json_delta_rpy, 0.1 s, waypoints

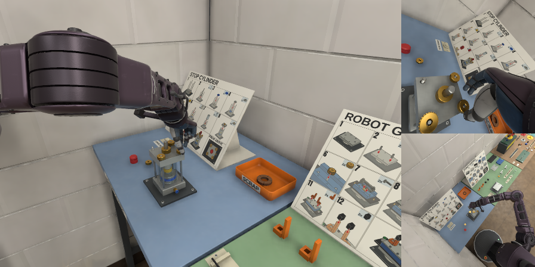R 536 -142 994, 0 -1 -100, 74 67 0, 31, tips -3 16 102, 20 59 105, 5 60 105, -8 34 56, -18 33 50. Base. Camera 276 -690 1328, 46 77 -44, 86 -52 -1

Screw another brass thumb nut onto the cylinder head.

{"arm": {"position": {"x": -11.6, "y": -0.9, "z": 1.5}, "rotation": {"roll": 0.2, "pitch": 0.1, "yaw": -0.4}, "grip": 0.34, "thumb": {"thumb_x": 19.1, "thumb_y": 4.2, "thumb_z": 2.2}, "index": {"index_x": 0.0, "index_y": 0.2, "index_z": -0.1}, "middle": {"middle_x": 0.2, "middle_y": -0.5, "middle_z": -0.1}, "ring": {"ring_x": 0.0, "ring_y": 0.1, "ring_z": -0.6}, "little": {"little_x": -0.2, "little_y": 0.4, "little_z": -0.4}}, "base": {"forward": -0.3, "left": 0.5, "turn_left": 0.0}}
